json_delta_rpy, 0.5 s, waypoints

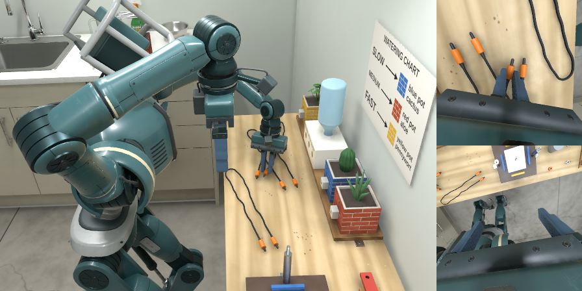R 296 -293 1300, 0 0 -100, 0 -100 0, 110. L 435 186 877, -9 -21 -97, -92 40 -1, 12. Base. Camera 308 -950 1744, -2 83 -56, 100 0 -4

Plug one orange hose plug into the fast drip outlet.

{"right": {"position": {"x": -0.3, "y": 0.0, "z": 0.1}}, "left": {"position": {"x": 17.7, "y": 4.0, "z": 34.0}, "rotation": {"roll": 0.0, "pitch": 0.6, "yaw": 29.9}, "grip": 0.00}, "base": {"forward": 0.0, "left": 0.1, "turn_left": 0.0}}
